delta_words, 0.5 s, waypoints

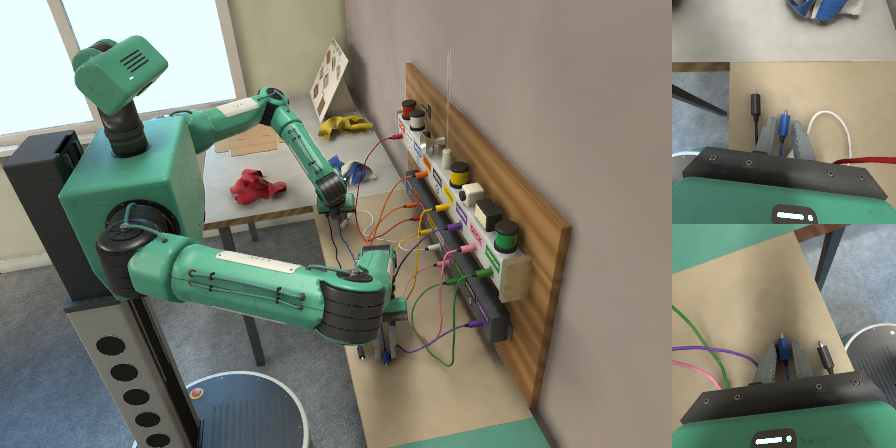R 20 897 791, 0 82 -58, -100 0 0, 24. L -80 897 1372, 4 82 57, 100 0 -7, 24. Base. Camera 913, -6 56 83, 99 10 0

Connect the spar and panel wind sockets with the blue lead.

R right 0 tipaway 0 close 24 L right 0 close 24 B500500500
